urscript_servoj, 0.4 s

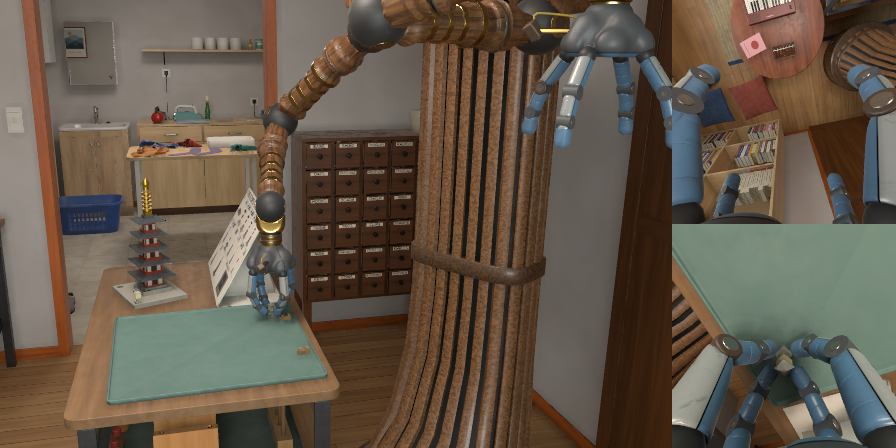R joints 93 57 -140 113 35 -67 147, 355 -337 39, 1 0 -100, -15 -99 0, 31, tips 0 -25 179, 25 0 179, 0 25 179, -25 0 179. L joints -15 88 73 118 -96 -105 -13, 471 564 607, 0 0 -100, 0 -100 0, 195, tips 0 110 179, 110 0 179, 0 -110 179, -110 0 179. Torso joints 599. Base. Camera 1467 983 721, -69 -67 -25, -70 72 1
servoj([1.6151, 0.9958, -2.4489, 1.9776, 0.6156, -1.1778, 2.5657]) # right
rq_move(214) # right
set_thumb([0.000, -0.025, 0.179]) # right
set_index([0.025, 0.000, 0.179]) # right
set_middle([0.000, 0.025, 0.179]) # right
set_ring([-0.025, 0.000, 0.179]) # right
servoj([-0.2653, 1.5437, 1.2816, 2.0516, -1.6831, -1.8360, -0.2267]) # left
rq_move(0) # left
set_thumb([0.000, 0.110, 0.179]) # left
set_index([0.110, 0.000, 0.179]) # left
set_middle([0.000, -0.110, 0.179]) # left
set_ring([-0.110, 0.000, 0.179]) # left
set_torso([0.599])
set_base([0.000, 0.000, 0.0000])

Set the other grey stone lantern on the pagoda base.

rq_move(235) # right
set_thumb([0.000, -0.017, 0.179]) # right
set_index([0.016, 0.000, 0.179]) # right
set_middle([0.000, 0.017, 0.179]) # right
set_ring([-0.017, 0.000, 0.179]) # right
set_base([0.000, 0.000, -0.0003])
